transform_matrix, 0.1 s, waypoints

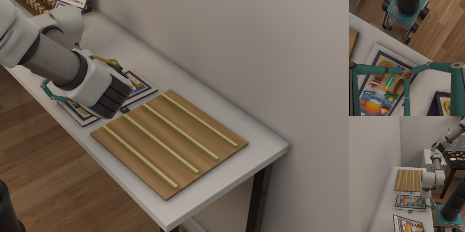R 350 184 0, -5 7 -100, -6 99 8, 26, tips 0 -19 167, 17 10 168, -16 10 167. Base. Camera -70 -912 925, 45 62 -65, 81 -59 0
matrix: -0.997 -0.064 -0.047 0.350 -0.068 0.995 0.075 0.184 0.042 0.078 -0.996 0.000; gripper: 0.026; thumb: 0.000 -0.019 0.167; index: 0.017 0.010 0.168; middle: -0.016 0.010 0.167
base: 0.000 0.000 0.000

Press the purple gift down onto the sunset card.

matrix: -0.997 -0.064 -0.047 0.350 -0.068 0.995 0.074 0.180 0.042 0.077 -0.996 0.007; gripper: 0.027; thumb: 0.000 -0.019 0.168; index: 0.017 0.010 0.167; middle: -0.016 0.010 0.168
